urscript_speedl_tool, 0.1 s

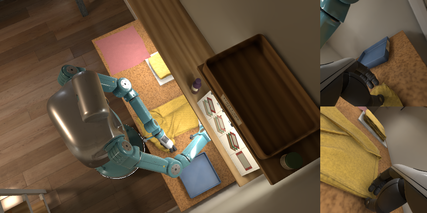R 258 1683 420, 14 99 4, -5 -3 100, 17, tips 16 35 123, 21 65 125, 4 68 125. L 44 1677 255, 15 97 -21, -81 24 54, 24, tips 15 -28 124, 21 -65 125, 4 -69 125. Base. Camera 1698, -1 95 30, 100 1 0

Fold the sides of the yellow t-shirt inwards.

speedl(in_tool([0.000, 0.000, 0.000, 0.00, 0.00, 0.00]), a=5) # right
rq_move(192) # right
set_thumb([0.001, 0.046, -0.002]) # right
set_index([0.000, -0.031, -0.001]) # right
set_middle([0.000, -0.018, -0.002]) # right
speedl(in_tool([0.000, 0.000, 0.000, 0.00, 0.00, 0.00]), a=5) # left
rq_move(255) # left
set_thumb([0.003, -0.054, -0.018]) # left
set_index([-0.005, 0.037, -0.010]) # left
set_middle([0.000, 0.022, -0.006]) # left
set_base([0.000, 0.000, 0.00])
